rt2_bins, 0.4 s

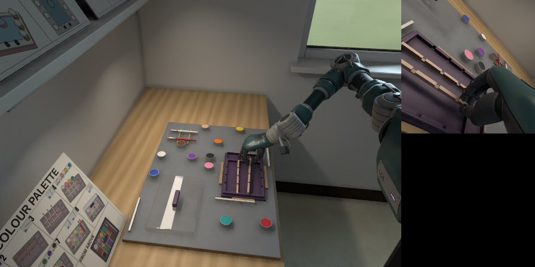R 416 -300 51, 9 -11 -99, 100 -4 9, 0, tips 15 38 124, 23 52 125, 6 53 124, -10 43 56, -22 42 51. Base. Camera 491 600 798, 10 -81 -57, -99 -13 1

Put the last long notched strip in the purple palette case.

0 127 129 125 134 139 137 255 128 128 128 128 129 129 128 128 128 128 128 128 128 128 128 128 128 128
